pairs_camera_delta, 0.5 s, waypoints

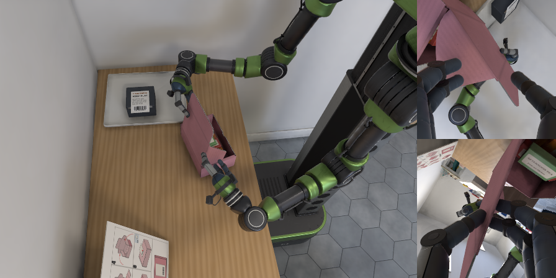R -73 -94 1159, 26 95 -17, 63 -3 78, 3, tips 0 -8 143, 12 18 145, -12 7 144. L 11 74 1044, -35 -61 71, -61 -43 -67, 60, tips 0 40 145, 12 -39 146, -12 -37 147. Base. Camera 1123, 4 -53 -85

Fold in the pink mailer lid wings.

R: position x=+0 y=+0 z=+0 rotation rx=-0.1 ry=-0.1 rz=+0.1 grip=-3 thumb thumb_x=+0 thumb_y=+17 thumb_z=-9 index index_x=+0 index_y=-14 index_z=-5 middle middle_x=+0 middle_y=-12 middle_z=-5 | L: position x=+20 y=+7 z=+1 rotation rx=+0.0 ry=-0.5 rz=-0.1 grip=+1 thumb thumb_x=+0 thumb_y=+0 thumb_z=+0 index index_x=+0 index_y=+0 index_z=+0 middle middle_x=+0 middle_y=-1 middle_z=+0 | base forward=+0 left=+0 turn_left=+0.0
